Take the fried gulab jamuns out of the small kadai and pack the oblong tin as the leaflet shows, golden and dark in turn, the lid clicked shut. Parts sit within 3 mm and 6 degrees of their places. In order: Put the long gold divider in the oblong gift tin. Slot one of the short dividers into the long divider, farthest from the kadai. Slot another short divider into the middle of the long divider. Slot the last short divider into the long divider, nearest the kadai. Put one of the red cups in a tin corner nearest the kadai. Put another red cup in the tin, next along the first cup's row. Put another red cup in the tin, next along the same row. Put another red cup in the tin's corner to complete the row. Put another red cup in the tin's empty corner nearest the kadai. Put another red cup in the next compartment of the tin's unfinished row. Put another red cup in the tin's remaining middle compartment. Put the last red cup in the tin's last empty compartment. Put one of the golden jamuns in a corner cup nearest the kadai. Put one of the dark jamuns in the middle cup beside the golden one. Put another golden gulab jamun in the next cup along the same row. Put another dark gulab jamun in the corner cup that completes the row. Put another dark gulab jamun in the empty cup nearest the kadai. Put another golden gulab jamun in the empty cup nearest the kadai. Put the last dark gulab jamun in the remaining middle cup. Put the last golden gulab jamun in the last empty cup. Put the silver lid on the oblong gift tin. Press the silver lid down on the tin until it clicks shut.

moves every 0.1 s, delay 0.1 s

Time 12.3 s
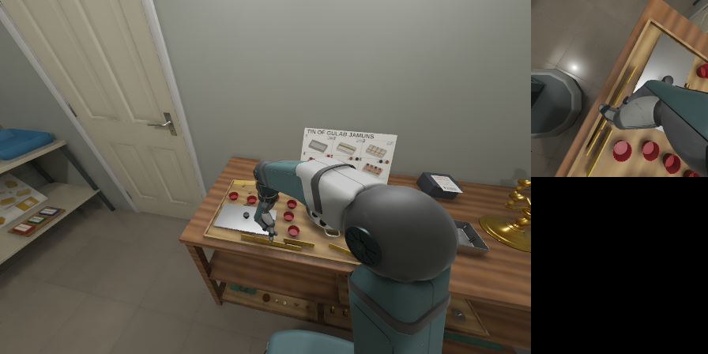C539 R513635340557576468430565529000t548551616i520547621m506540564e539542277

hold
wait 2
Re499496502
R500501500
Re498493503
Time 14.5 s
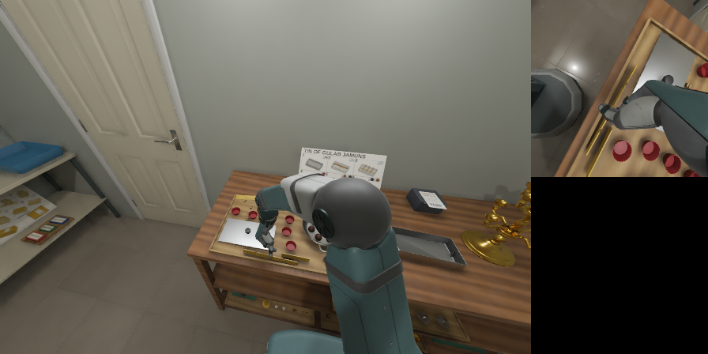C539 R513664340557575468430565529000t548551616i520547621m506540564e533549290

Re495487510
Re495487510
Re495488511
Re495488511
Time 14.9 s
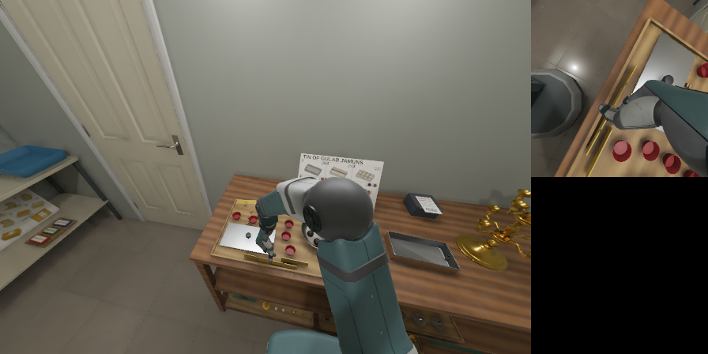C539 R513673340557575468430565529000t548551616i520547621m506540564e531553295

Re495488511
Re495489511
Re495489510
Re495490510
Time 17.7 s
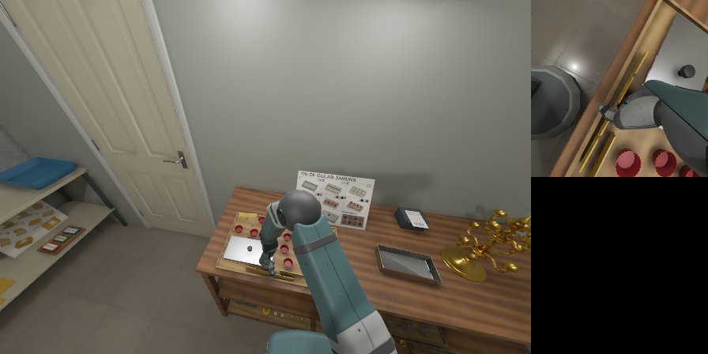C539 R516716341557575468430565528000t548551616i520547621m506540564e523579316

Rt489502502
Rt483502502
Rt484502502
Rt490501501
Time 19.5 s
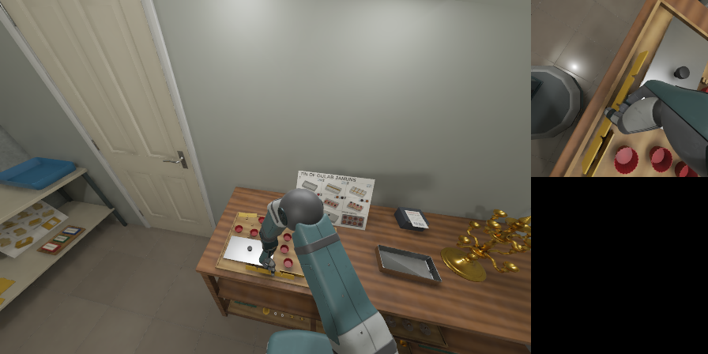C539 R516712341557575468430565528000t536552617i521548621m506540564e524576314

R518460501501501501500
R534462503501502501500
R551474504501503501500
R562489504501504501500
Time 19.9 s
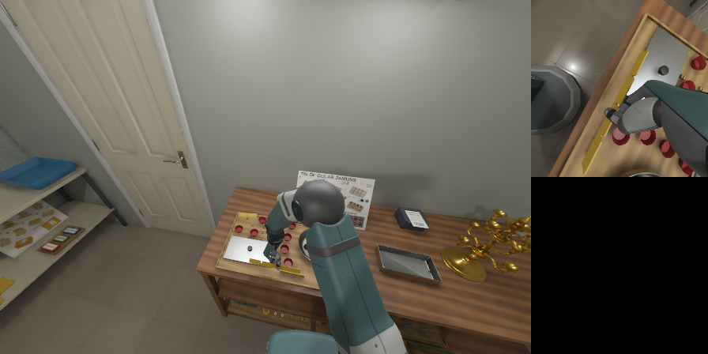C539 R523697342556577469430564530000t536552617i521548621m506540564e532564308

R567497505501504501500
R568499505502504501500
R567500505502505501500
R568501504502505500500
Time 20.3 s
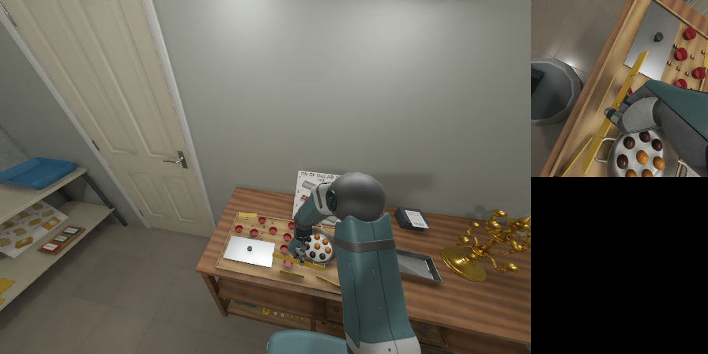C539 R550694344553578467430562536000t536552617i521548621m506540564e548560307

R568501505502504500500
R568500505503503500500
R567500505503503500500
R567500506502502499500
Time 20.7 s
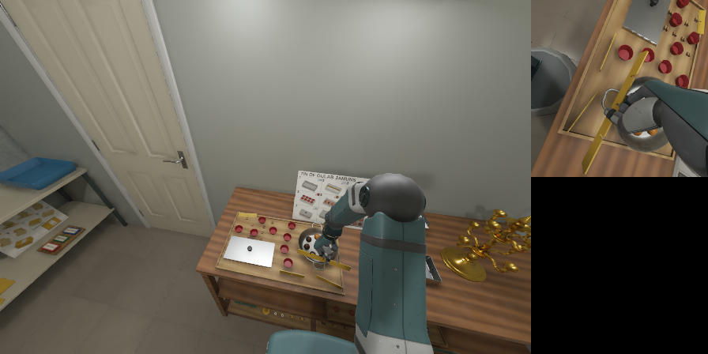C539 R579694346550580466433561543000t536552617i521548621m506540564e565561307

R568501506502501499500
R569501505502500499500
R569500505503500498500
R568500505503499498500
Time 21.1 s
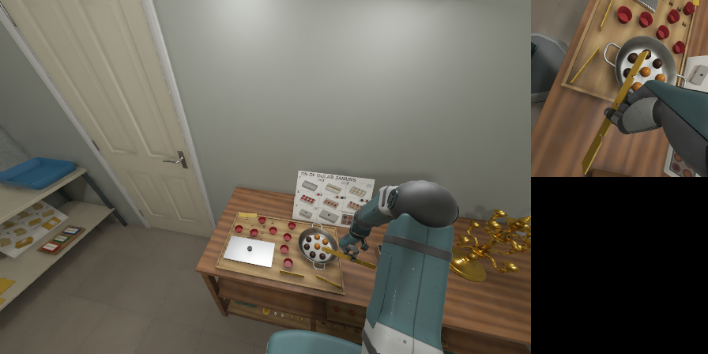C539 R607694348550580467434560546000t536552617i521548621m506540564e580565306

R568501505502498498500
R569501505502497498500
R569501505502496498500
R568501505502496497500
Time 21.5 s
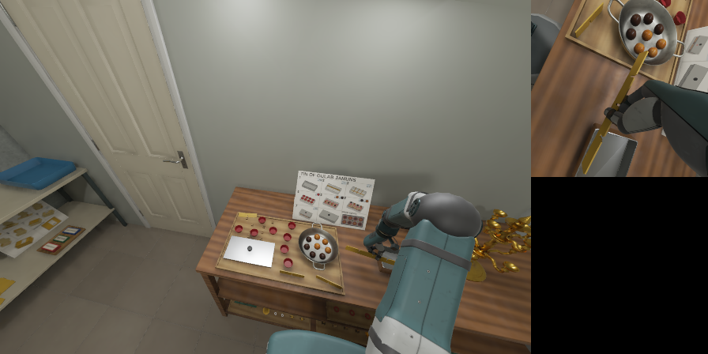C539 R636694350553580471435560546000t536552617i521548621m506540564e593572304

R568502504502495497500
R566503504501495497500
R559509504501495498500
R550516504501495498500
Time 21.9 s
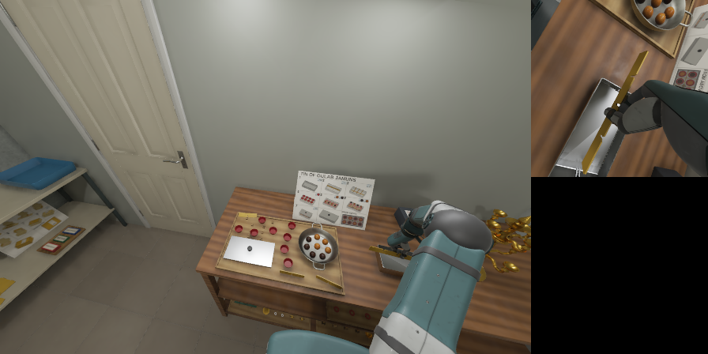C539 R664694352557578475434562543000t536552617i521548621m506540564e606584303

R538519503501496498500
R527517502501497498500
R515511501
hold
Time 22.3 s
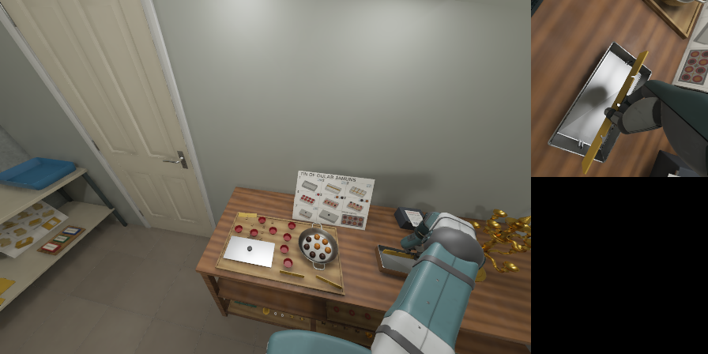C539 R681700353560577479433563540000t536552617i521548621m506540564e613600303

hold
hold
R497503498500501500500
R494507496500503500500
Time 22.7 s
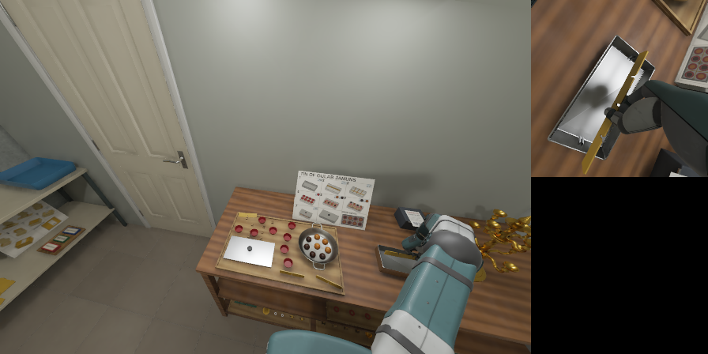C539 R683702353560577479433563540000t536552617i521548621m506540564e614601303

R495511497500503500500
R498513499
R500514500
R500512500
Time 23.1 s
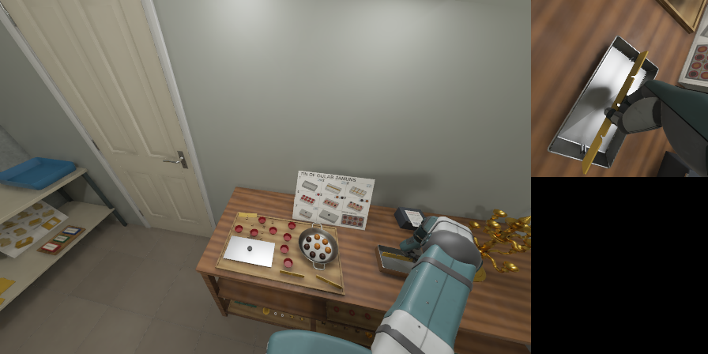C539 R681706352559577478434563542000t536552617i521548621m506540564e614602303

R500506500
R500502500500500500500
hold
hold
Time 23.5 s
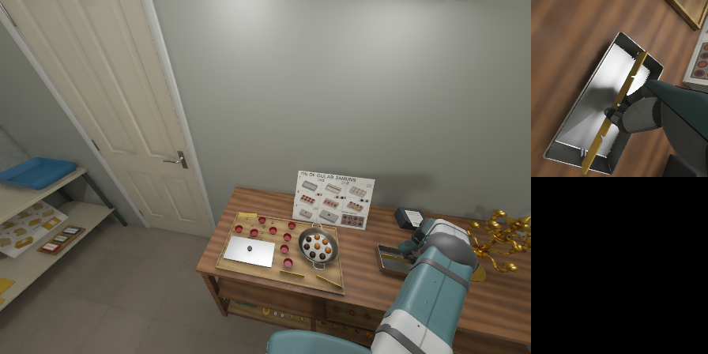C539 R681709352559577478434563542000t536553617i521548621m506540564e615605304

R499505499
R499511499
R500514500
R501513501
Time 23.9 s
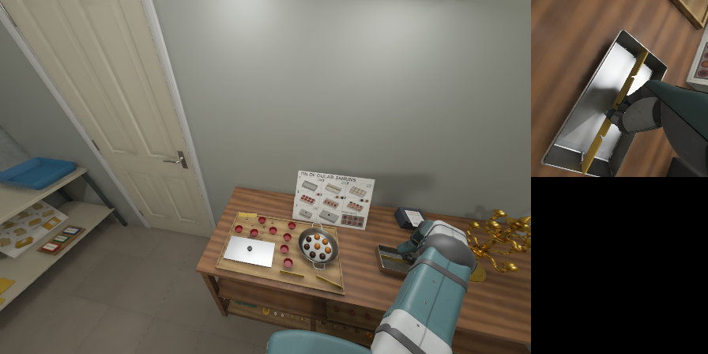C539 R681712352559577477434563542000t536553617i521548621m506540564e615606304

R500512500
R500510500t491501501i499499500
hold
R500503501t492501501
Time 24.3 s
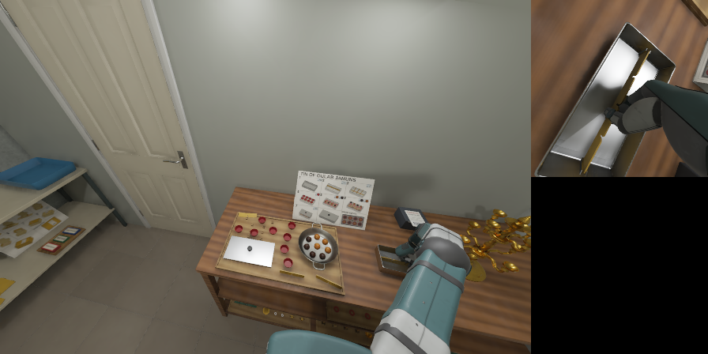C539 R681716352559577477434563542000t536552618i521548621m506540564e615610304

Rt493501501i499498501
Rt495501501
Rt498496503i500499500
Rt502493503i501500499
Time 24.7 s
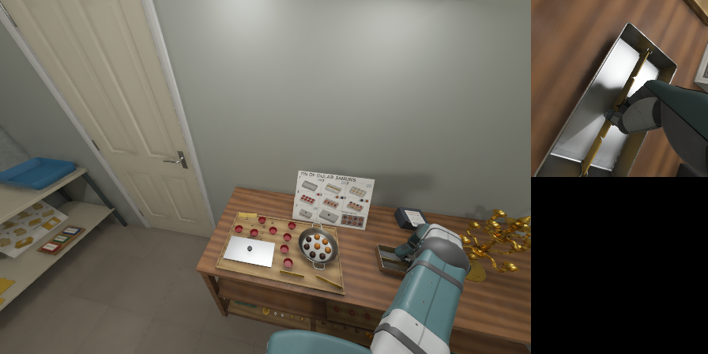C539 R681717352559577478434563542000t535550619i519547622m506540564e615611305

Rt502491503i502504500
R501500500t503491502i503506500
Rt503495500i503506500
Rt504501498i502503500
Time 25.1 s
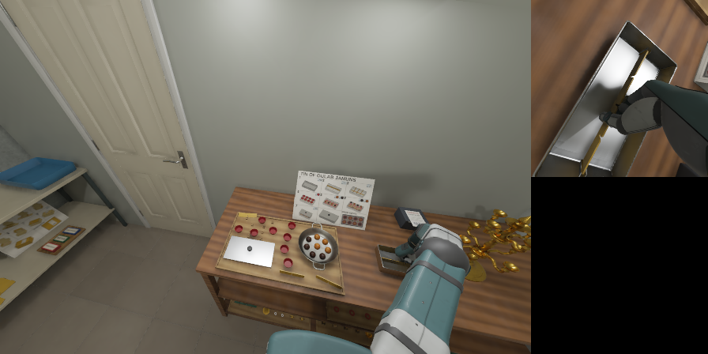C539 R681717352559577478434563542000t538541622i522550621m506540564e615611304

Rt509505496i500499500
Rt510506496i497494500
Rt510505496i497493499
Rt509503496i498493499
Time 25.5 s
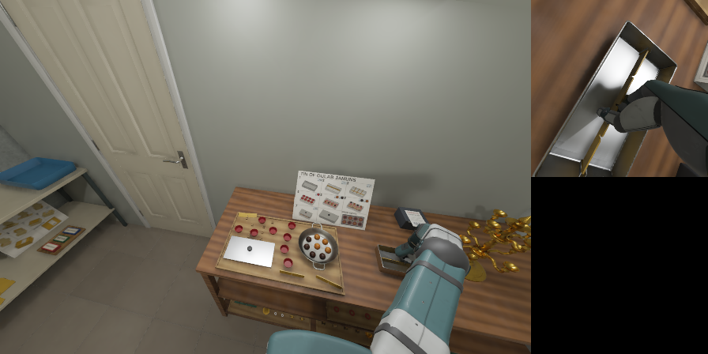C539 R681717352559577477434563542000t548545618i521549622m506540564e615611304

Rt507502497i499493498
Ri500496499
Ri500500499
Ri502507501
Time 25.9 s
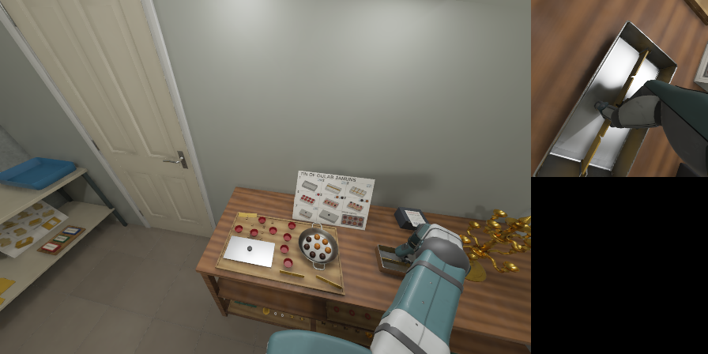C539 R681717352559577478434563542000t556548615i520542620m506540564e615611304

R500500501
R501498502i502507501
R501491502i503507502
R500482502t498500501i500501501
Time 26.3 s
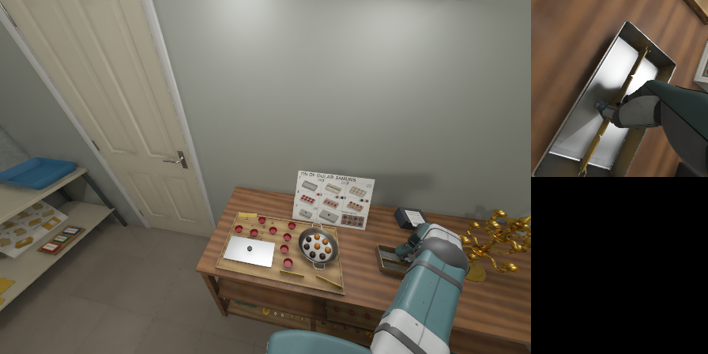C539 R681716353559577478434563542000t556548615i522549621m506540564e615611304

R498470502t497499501i499497500
R493463503t496499502
R475464509501499499500t496499501i499497499
R456472516503499498500t497500501
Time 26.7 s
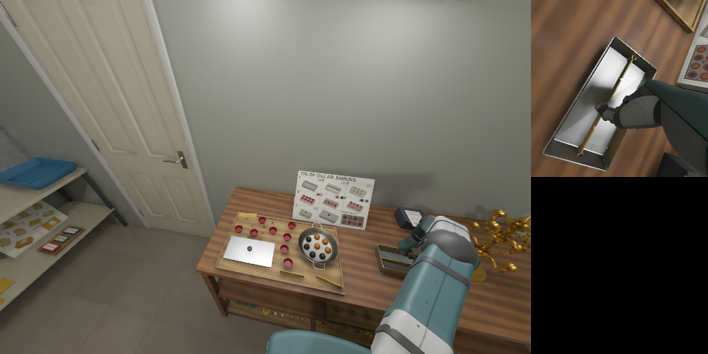C539 R679703354560577478434563542000t553547616i521548622m506540564e613602304

R442483522503498498500
R436493524503498499500
R434499524504497499500
R434500524504497499500
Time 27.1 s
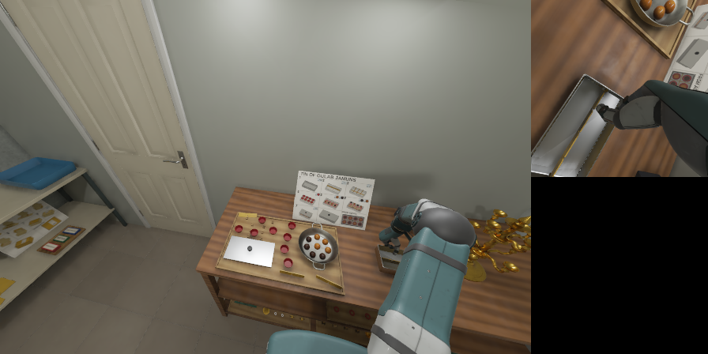C539 R655697363562577484435562543000t551548617i521548621m506540564e602585307

R434500524505496499500
R433500525505496499500
R433501525505496500500
R433500525504496501500
